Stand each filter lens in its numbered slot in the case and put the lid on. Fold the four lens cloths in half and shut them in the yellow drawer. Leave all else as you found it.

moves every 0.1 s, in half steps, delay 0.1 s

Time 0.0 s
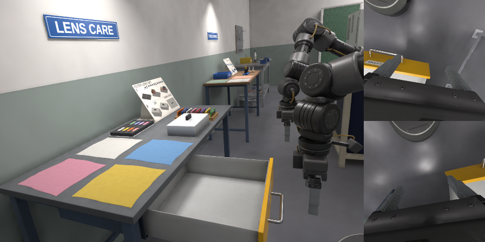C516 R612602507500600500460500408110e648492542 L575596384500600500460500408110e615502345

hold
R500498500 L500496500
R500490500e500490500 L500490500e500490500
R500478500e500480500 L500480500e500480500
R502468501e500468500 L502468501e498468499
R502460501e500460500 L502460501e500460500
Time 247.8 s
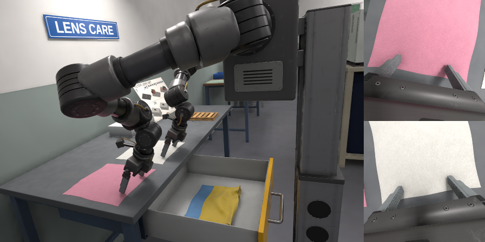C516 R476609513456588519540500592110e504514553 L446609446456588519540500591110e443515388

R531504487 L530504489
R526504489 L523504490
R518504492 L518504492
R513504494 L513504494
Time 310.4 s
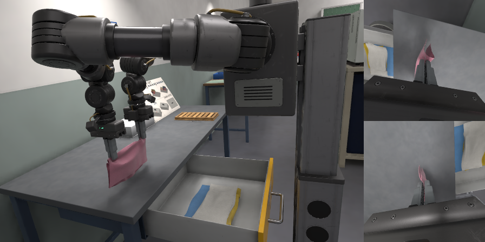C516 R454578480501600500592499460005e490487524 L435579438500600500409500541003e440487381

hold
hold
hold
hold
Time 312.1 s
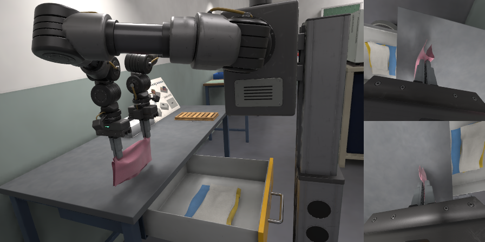C516 R459578482500600500592500460005e491486528 L440579439500600500409500541003e440484383

R553498513e511472526 L553498513
R558498512e511476526 L557498514
R558498512 L558498512498500499500
R558500512 L558498512
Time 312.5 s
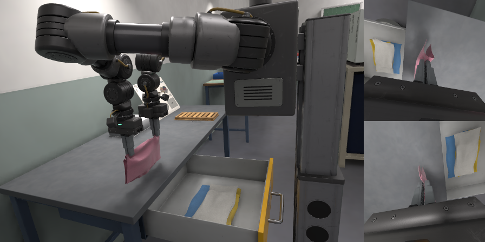C516 R469578484500600500592500460005e493482533 L451579441500600501409499541003e440484387

R557500514 L557498514
R557500514 L557500514
R557500514 L557500514
R558500512 L558498512
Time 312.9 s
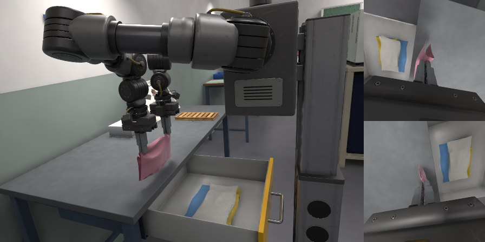C516 R480578486500600500592500460005e495482539 L462578444500600500409500540003e441484393

R558500512 L558498512500498500500
R558502512502500501500 L558500512
R558504511 L558504512
R555512507 L555512509
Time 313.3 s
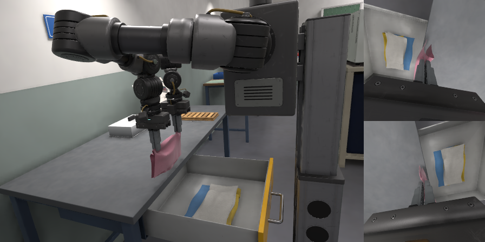C516 R492578489500600500592500460005e497483543 L473578446500600500408500540003e441484402

R553520502e496512499 L552520504
R548530498 L548528498
R543536494 L544534492
R539540490 L539542490e506536533
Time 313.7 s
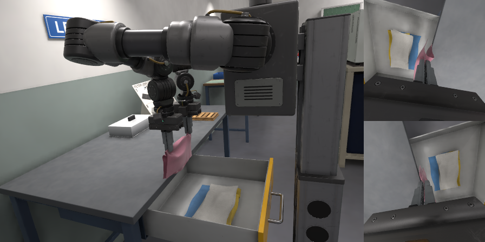C516 R502582490499600500592501460005e496485543 L484582447500600500408500540003e443488411

R535544488 L535546488
R530548489 L529548488
R526550489 L526548489
R521554491 L522552489
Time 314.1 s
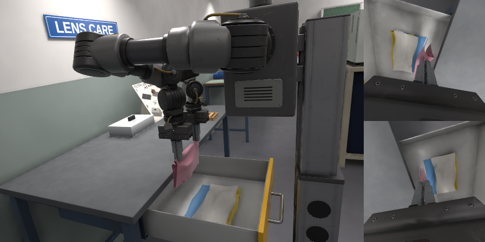C516 R509590487500600500592500460005e494494539 L490590445500600500408500540003e444496416

R516554493 L516554493
R508550497 L509552495
R505546498 L505548498
R503538499 L501538498
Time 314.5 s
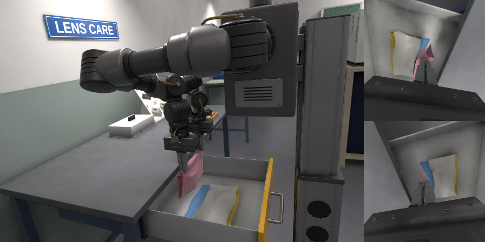C516 R512601486500600501592500460005e493505537 L494601444500600500408500540003e445507418

R502534501 L500532500
R500526500 L500526500500500500500
R500520500 L500520500
R500512500 L500514500
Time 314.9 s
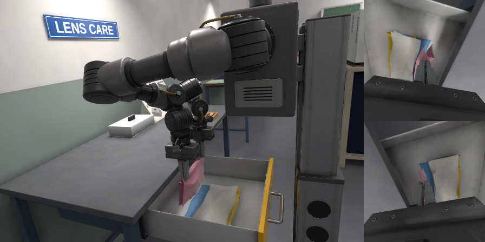C516 R512608486500600501592500460005e494512537 L494608444500600500408500540003e446514417

R500508500 L500508500
R500504500
hold
hold
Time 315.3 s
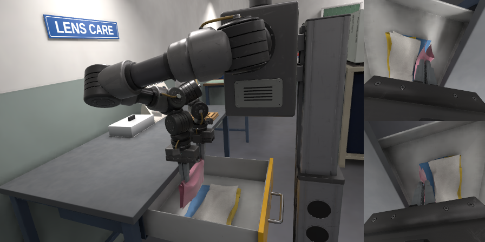C516 R512610486500600500592500460005e494514537 L494610444500600500408500540003e446516416

hold
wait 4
R503506499 L503506499
R505512498e500506496 L507512499
R510520496 L512520496
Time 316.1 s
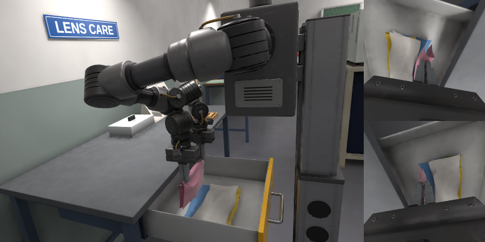C516 R513611486500600500592500460005e495514537 L494611443500600500408500540003e446516416

R513522494 L513522494
R518524492498500499500 L516524491
R518522492 L519522490
R521520491 L521520491
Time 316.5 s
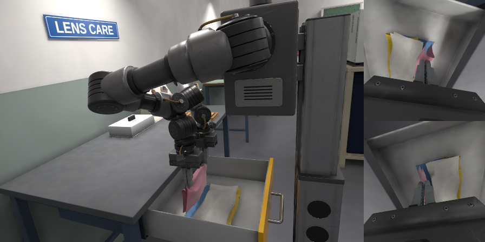C516 R516615485500600500592500460005e495518535 L497615442500600500408500540003e447521417

R522518489 L523520492
R523518490 L523518490e511522511
R523518492 L523518490e511522511
R523518492 L523518490e511520511
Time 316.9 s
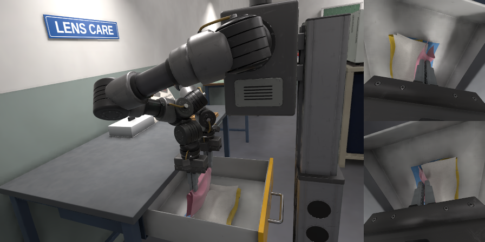C516 R520619483500600500592500460005e495523533 L501619441500600500408500540003e449526418

R522518489 L522518489
R522518489 L522518489
R523520490 L522520489
R523520492 L523520490
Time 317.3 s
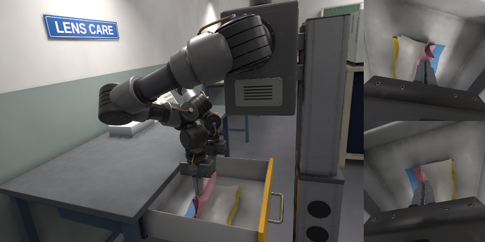C516 R524623481500600500592500460005e496528530 L506622439500600500408500540003e451530420

R523520490 L523520490
R521518491 L521518491
R523518490 L521518491
R521518491 L522518489
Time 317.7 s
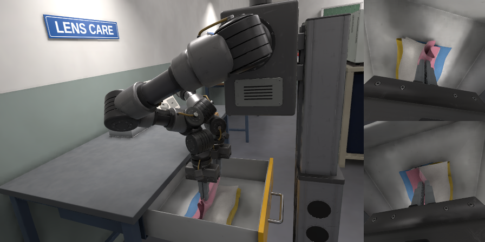C516 R528626479500600500592500460005e497533527 L510626437500600500408500540003e454535421

R522518489 L523520490
R523520492 L523520490
R523520490 L523518492
R523520492e506520481 L521518491
